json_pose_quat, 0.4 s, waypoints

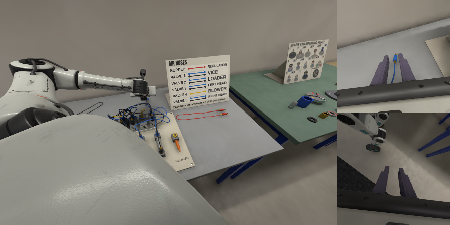R 270 -462 195, 0 34 -94, 100 0 0, 27. L 441 579 78, 44 59 -68, 79 -61 -2, 27. Base. Head 45 45. Camera 127 57 511, 50 50 -71, 71 -71 0
{"right": {"position": [0.270, -0.462, 0.195], "rotation": [0.121, -0.696, -0.697, -0.123], "gripper": 0.027}, "left": {"position": [0.441, 0.579, 0.078], "rotation": [0.184, -0.823, -0.401, -0.358], "gripper": 0.027}, "base": [0.000, 0.000, 0.000], "head": [0.785, 0.787]}

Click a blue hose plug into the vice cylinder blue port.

{"right": {"position": [0.270, -0.461, 0.195]}, "left": {"position": [0.465, 0.609, 0.085], "rotation": [0.103, -0.894, -0.353, -0.255]}}
